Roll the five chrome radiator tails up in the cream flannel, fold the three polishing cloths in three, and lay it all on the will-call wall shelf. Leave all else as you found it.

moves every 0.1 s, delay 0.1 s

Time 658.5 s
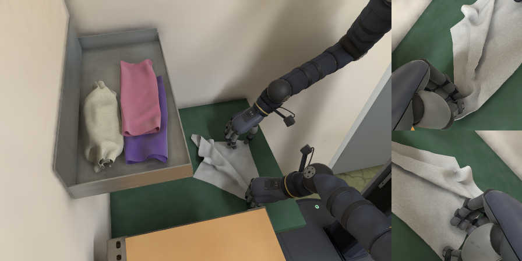C550 R538701404494600498407494464032t514524624i521570625m504572626r488570622l472572609e629642458 L546702351495600501597505476000t515452621i517440626m505453621r487449622l472447610e593620274

R499503500501500498500t501498501
R499503500501500498500
R500503500
Rt500503500i500496500m500499500r500493500l500493500
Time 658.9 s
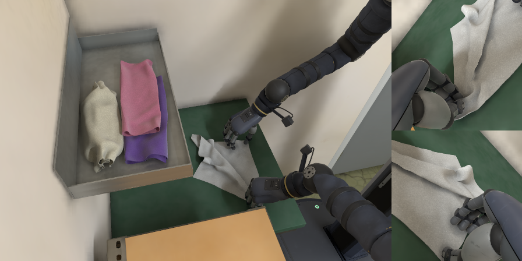C550 R537701403497600499407497464034t515523625i521571626m504571625r488572622l472573609e627643457 L546702351495600501597505476000t515452621i517440626m505453621r487449622l472447610e593620274

R502503501t501508499i500494499m500498500
Rt501514497i500492498m500496499r500494500
R501503501t501516496i500492498m500495499r500496500l500497500
R501503500t502518495i500492498m500495499l500498500
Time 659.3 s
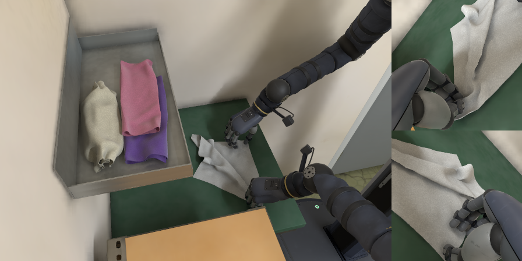C550 R538702404497600499407497464022t515529624i521564624m504568625r488565622l472567609e627643458 L546702351495600501597505476000t515452621i517440626m505453621r487449622l472447610e593620274

R501502500t501511497m500496499r500497500l500498500
R502502500t501508497i500495499m501495499l500497500
Rt500505499r500498500
R502503501t500508497i499493498m501494499r500498500l500497500
